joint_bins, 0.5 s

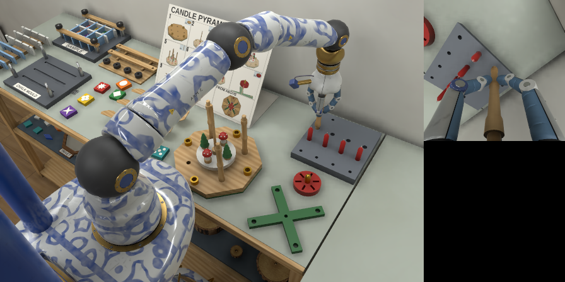R joints 5 70 -24 46 25 67 -38, 679 -147 100, 0 0 -100, 96 26 0, 11, tips 0 -13 145, 11 7 145, -12 7 145. Torso joints 565. Base. Camera -153 -446 879, 52 46 -72, 60 -80 -8

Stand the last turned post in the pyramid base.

102 82 126 192 123 112 131 0 128 128 128 128 128 128 128 128 128 128 128 128 128
